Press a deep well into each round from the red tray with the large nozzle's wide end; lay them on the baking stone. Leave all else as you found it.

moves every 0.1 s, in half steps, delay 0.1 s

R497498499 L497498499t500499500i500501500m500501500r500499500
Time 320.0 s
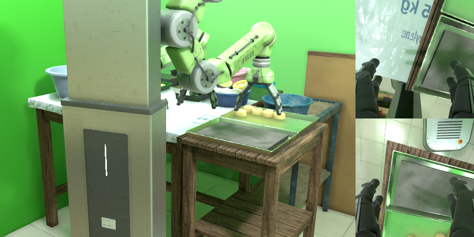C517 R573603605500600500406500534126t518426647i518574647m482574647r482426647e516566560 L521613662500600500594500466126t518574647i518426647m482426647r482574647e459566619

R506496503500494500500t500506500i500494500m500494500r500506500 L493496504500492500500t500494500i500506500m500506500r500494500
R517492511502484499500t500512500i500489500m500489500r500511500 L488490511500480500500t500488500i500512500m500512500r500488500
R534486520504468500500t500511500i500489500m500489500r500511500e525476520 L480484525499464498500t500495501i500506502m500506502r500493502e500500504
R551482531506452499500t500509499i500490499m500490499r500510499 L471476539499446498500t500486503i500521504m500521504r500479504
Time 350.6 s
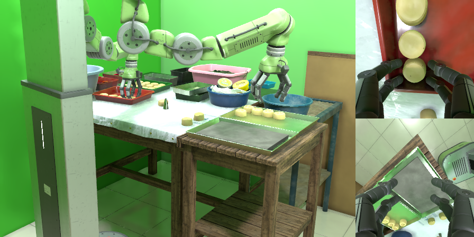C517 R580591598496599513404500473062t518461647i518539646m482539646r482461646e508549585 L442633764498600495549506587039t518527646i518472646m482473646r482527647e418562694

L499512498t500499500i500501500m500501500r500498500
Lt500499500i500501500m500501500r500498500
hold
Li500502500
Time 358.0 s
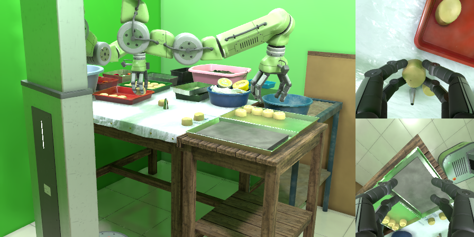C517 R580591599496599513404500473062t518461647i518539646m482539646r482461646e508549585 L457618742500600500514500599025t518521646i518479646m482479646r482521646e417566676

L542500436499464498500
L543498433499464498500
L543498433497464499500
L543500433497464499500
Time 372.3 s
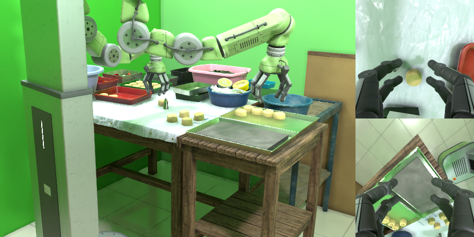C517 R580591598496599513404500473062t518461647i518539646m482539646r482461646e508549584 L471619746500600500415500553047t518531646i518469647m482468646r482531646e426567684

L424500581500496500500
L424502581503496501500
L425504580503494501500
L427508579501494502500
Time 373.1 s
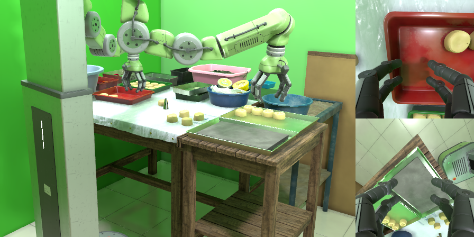C517 R580591599496599513404500473062t518461647i518539646m482539646r482461646e508549584 L443628778500600499413500549047t518531646i518469647m482468646r482531646e419560705

L500542500
L511528491
L520514487
L525504484
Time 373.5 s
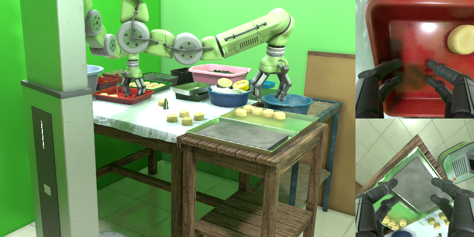C517 R580591598496599513404500473062t518461647i518539646m482539646r482461646e508549584 L446633777500600499413500549047t518531646i518469647m482469646r482531646e420560705

L525500484502500499500
L522500486
L513498491
hold
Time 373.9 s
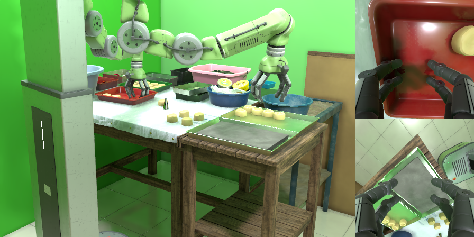C517 R580591598496599513404500473062t518461647i518539646m482539646r482461646e508549585 L449634774500600500413500549046t518531646i518469647m482469646r482531646e422562703

hold
hold
L492484502
L486466503
L485448502
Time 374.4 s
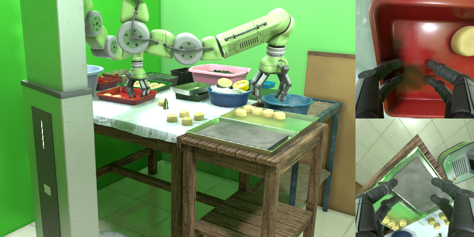C517 R580591598496599513404500473062t518461647i518539646m482539646r482461646e508549584 L448630775500600500413500549046t518531646i518469647m482469646r482531646e421561703

L478440498500498500500
L453452494500494504500
L425474489503488510500
L413490487504486511500
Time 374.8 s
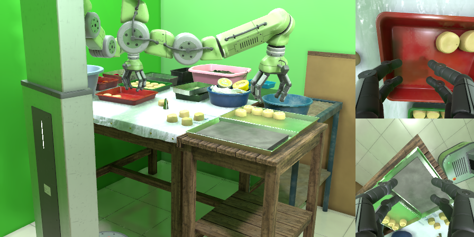C517 R580591598496599513404500473062t518461647i518539646m482539646r482461646e508549584 L441621774498600501412498547046t518531646i518469647m482469646r482531646e417563699

L413496487504488511500
L431500490503490510500
L454500491501492506500
L477500495
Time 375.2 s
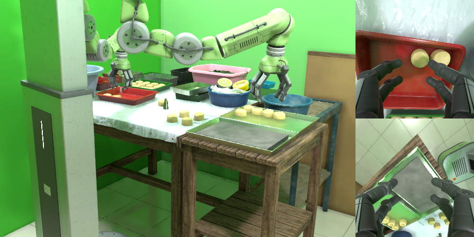C517 R580591598496599513404500473062t518461646i518539646m482539646r482461646e508549585 L425620772491600504408491538046t518531646i518469647m482469646r482531646e412565695

L492500498
hold
hold
L497510499
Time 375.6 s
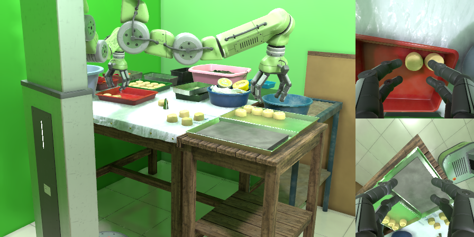C517 R580591598496599513404500473062t518461647i518539646m482539646r482461646e508549585 L424620772491599504408490538046t518531646i518469647m482469646r482531646e412566695

L496524500500502500500
L496536500
L496540500
L497538499
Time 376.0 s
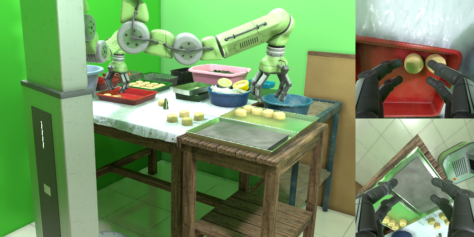C517 R580591598496599513404500473062t518461646i518539646m482539646r482461646e508549585 L423628772490599503408490539046t518531646i518469647m482469646r482531646e412567695

L500532500t500498500i500503500m500502500r500498500
L499526498t500492500i500508500m500508500r500492500
L499520498t500499500i500502500m500502500r500498500
L499510498t500499500i500502500m500502500r500498500
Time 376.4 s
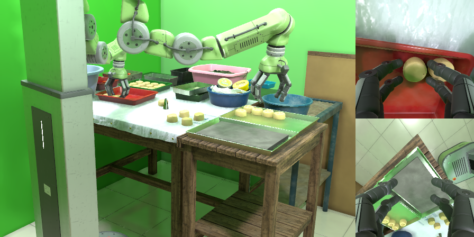C517 R580591598496599513404500473062t518461647i518539646m482539646r482461646e508549585 L423633772490599503408490539038t518527646i518473647m482472646r482528646e412568695

Lt500497500i500503500m500503500r500497500
L499500498t500496500i500505500m500505500r500495500
Lt500496500i500505500
Lt500496500i500504500m500504500r500495500
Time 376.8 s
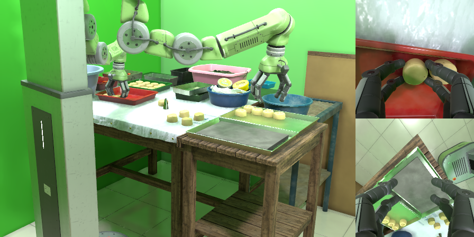C517 R580591598496599513404500473062t518461647i518539646m482539646r482461646e508549585 L423634772490599504408490538033t518525646i518476647m482475646r482525647e412568695

Lt500499500i500502500m500501500r500498500
Lt500499500m500502500
Lt500499500i500502500r500498500
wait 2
Li500502499m500502499r500498499
L499496498t500499500i500502499
L499486498
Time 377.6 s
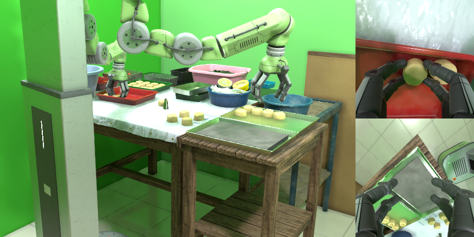C517 R580591598496599513404500473062t518461647i518539646m482539646r482461646e508549585 L423634772490599504408490538028t518523647i518479647m482478646r482522646e412568695

L497472499
L497458499m500501500
L499452498
L499458498
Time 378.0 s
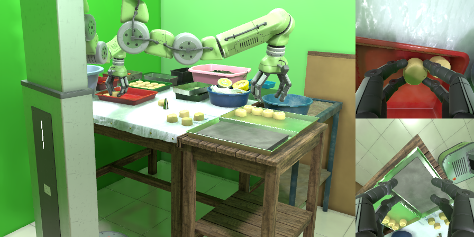C517 R580591598496599513404500473062t518461647i518539646m482539646r482461646e508549585 L423627772491599504408490539027t518522647i518479646m482478646r482522646e412567694

L500466500
L499482498
hold
hold
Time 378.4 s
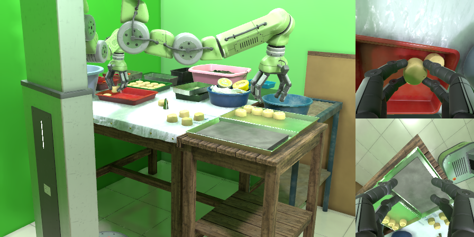C517 R580591598496599513404500473062t518461647i518539646m482539646r482461646e508549585 L423622772491599504408490538027t518522647i518479646m482478646r482522646e412566695

hold
L507490487
L519482471
L537480447500502500500
L553484427499504498500
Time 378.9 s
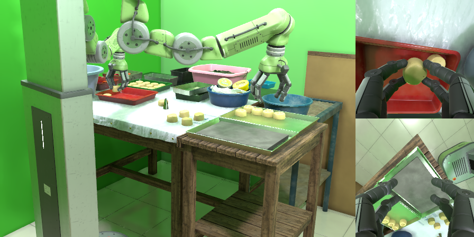C517 R580591599496599513404500473062t518461646i518539646m482539646r482461646e508549585 L426620768490599504408490539027t518522647i518479646m482479646r482522646e413567690

L561490416498508496500
L565496411497512495500
L566498409495512496500
L566500409495510496500
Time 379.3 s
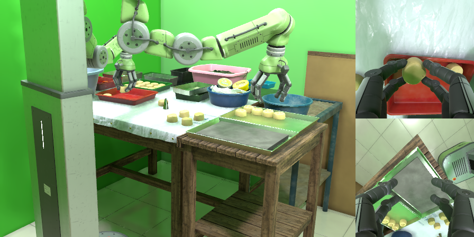C517 R580591598496599513404500473062t518461646i518539646m482539646r482461646e508549585 L441618748493600504411492546027t518522647i518479646m482479646r482522646e414571677

L566500409495508496500
L566500409497508495500
L568500408498508496500
L566502409496508497500
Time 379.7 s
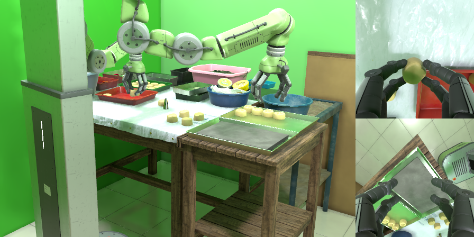C517 R580591598496599513404500473062t518461647i518539646m482539646r482461646e508549585 L454618731496600503414495550027t518522647i518479646m482479646r482522646e413573667

L566502409495508496500
L566506409494510494500
L564514410494510494500
L563522415497508495500
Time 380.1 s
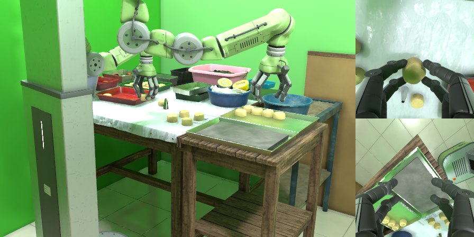C517 R580591598496599513404500473062t518461647i518539646m482539646r482461646e508549585 L468619711498600501417498556027t518522647i518479646m482479646r482522646e412575661

L554538429498506496500
L541550446
L522550470
L505544488r500499500
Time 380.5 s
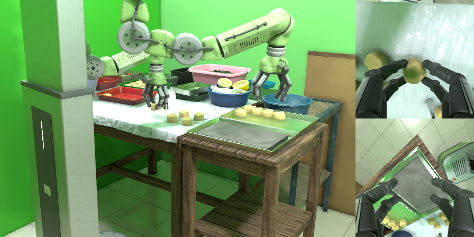C517 R580591598496599513404500473062t518461647i518539646m482539646r482461646e508549585 L478628698499600501419499559027t518522647i518479646m482479646r482521646e413577659

L499536498t500502500i500498500m500498500r500502500
L497530499t500506500i500493500m500494500r500506500
L498516501t500509500i500490500m500491500r500509500
Li500491500m500492500r500508500
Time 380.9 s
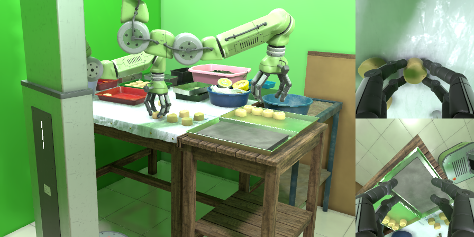C517 R580591598496599513404500473062t518461647i518539646m482539646r482461646e508549585 L479635697499600500419499559034t518526647i518476646m482475646r482525646e412578659

hold
L497500499
L497498499
L497482499
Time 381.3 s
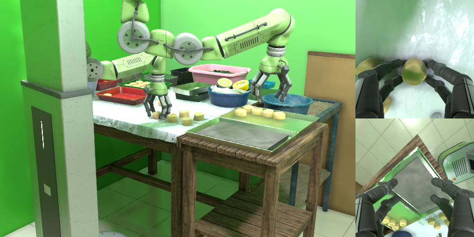C517 R580591598496599513404500473062t518461647i518539646m482539646r482461646e508549585 L479635697500600500419500559047t518531647i518468646m482469646r482531646e412578659

L496464502
L485448518
L468442534
L451452557501498502500
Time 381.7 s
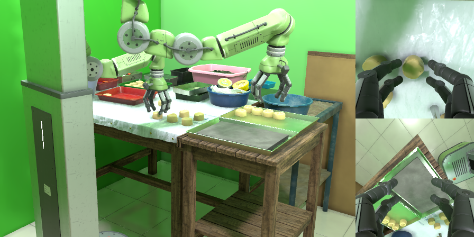C517 R580591598496599513404500473062t518461647i518539646m482539646r482461646e508549585 L477627699500600500419500559047t518531647i518468646m482469646r482531646e412577659

L436470574502496504500
L430484584502496504500
L427492586503496505500
L427496586503496505500
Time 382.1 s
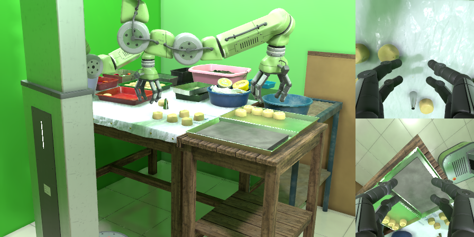C517 R580591598496599513404500473062t518461647i518539646m482539646r482461646e508549585 L464621715499600501418499557047t518531647i518468646m482469646r482531646e411575662

L427498586503496505500
Re500502500 L427500586e504486532
L427498586502496504500
L427498586505496504500
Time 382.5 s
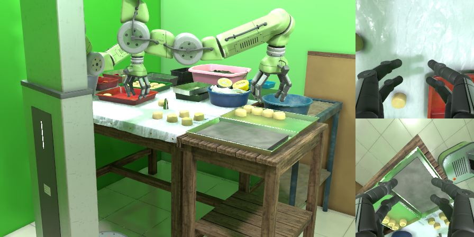C517 R580591598496599513404500473062t518461647i518539646m482539646r482461646e508549585 L447621736497600502416496555047t518531647i518468646m482469646r482531646e412573669

L427500586505496504500
L427500586
L427498586503498505500
L426498584503496505500
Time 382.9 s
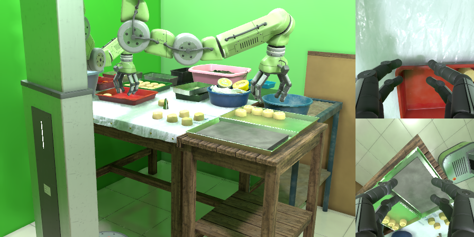C517 R580591598496599513404500473062t518461647i518539646m482539646r482461646e508549585 L434621752495600503415494553047t518531647i518468646m482469646r482531646e412570680

L426498584505496504500
L430498580
L438498573504498503500
L453498556504498503500
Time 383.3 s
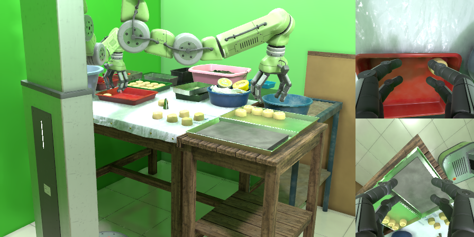C517 R580591598496599513404500473062t518461646i518539646m482539646r482461646e508549584 L420621769492600504414491551047t518531647i518468646m482469646r482531646e410566693

L467498536504498503500
L482498517
hold
hold
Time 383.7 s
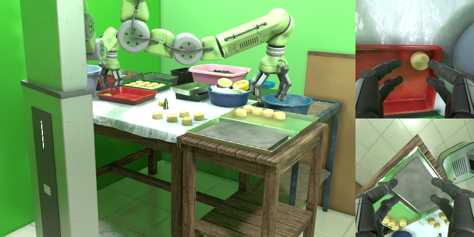C517 R580591599496599513404500473062t518461647i518539646m482539646r482461646e508549585 L414621776491599505414490550047t518531647i518468646m482469646r482531646e409564697

hold
hold
hold
L501500497
hold
